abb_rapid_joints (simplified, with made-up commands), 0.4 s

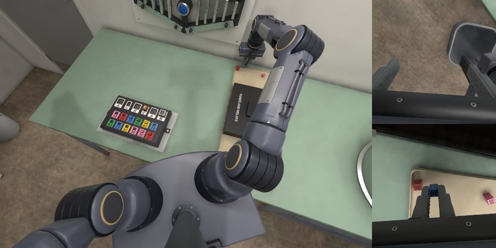R joints 32 61 9 47 -28 65 0, 581 -490 53, 0 0 -100, -29 -96 0, 13. L joints -7 -31 -33 106 -34 91 -20, 172 460 357, 0 0 -100, 10 -99 0, 110. Torso joints 575. Base. Head -15 66. Camera 30 -16 745, 39 -10 -91, -26 -97 0
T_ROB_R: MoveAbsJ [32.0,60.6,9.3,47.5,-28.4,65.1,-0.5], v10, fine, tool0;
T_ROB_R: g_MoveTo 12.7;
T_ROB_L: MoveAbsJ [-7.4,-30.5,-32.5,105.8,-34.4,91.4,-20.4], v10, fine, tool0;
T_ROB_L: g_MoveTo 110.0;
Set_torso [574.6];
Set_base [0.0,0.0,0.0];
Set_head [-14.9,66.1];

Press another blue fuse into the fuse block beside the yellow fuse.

T_ROB_R: MoveAbsJ [29.8,47.2,14.2,67.4,-33.0,62.7,-9.1], v300, fine, tool0;
T_ROB_R: g_MoveTo 0.0;
T_ROB_L: MoveAbsJ [-7.4,-30.5,-32.4,105.6,-34.3,91.7,-20.4], v10, fine, tool0;
Set_torso [572.9];
Set_base [-0.2,0.0,0.0];
